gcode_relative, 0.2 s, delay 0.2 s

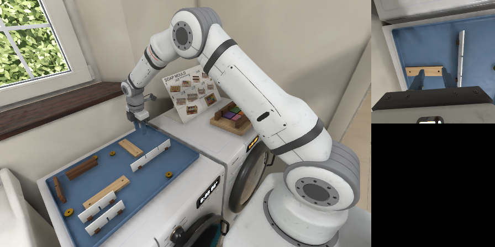R 719 51 975, 14 0 -99, -99 -2 -14, 44. Base. Camera 78 351 1424, 61 -57 -54, -71 -70 -7

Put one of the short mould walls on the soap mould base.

G91 G1 X12.2 Y46.7 Z-1.0 A0.2 B-0.7 C-0.1 S43.7
